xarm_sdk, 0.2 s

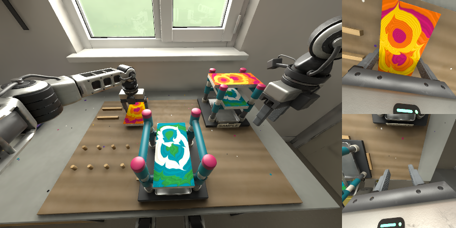R 345 -300 209, 0 0 -100, 26 -97 0, 50. L 583 165 40, 0 0 -100, -1 -100 0, 97. Base. Head -2 45. Camera 121 -3 464, 71 -3 -71, -4 -100 0
right.set_servo_cartesian([344.8, -299.7, 208.9, -179.8, 0.1, 15.2])
right.set_gripper_position(385)
left.set_servo_cartesian([583.0, 165.3, 39.7, 180.0, -0.1, -0.4])
left.set_gripper_position(748)
base.move(0.0, 0.0, 0.0)
head.move(-2.1, 44.9)

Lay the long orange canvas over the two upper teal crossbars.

right.set_servo_cartesian([344.8, -299.9, 209.1, -179.8, 0.0, 15.2])
left.set_servo_cartesian([583.0, 165.3, 44.2, 179.9, -0.1, -0.3])
left.set_gripper_position(742)
base.move(-0.1, 0.0, 0.0)
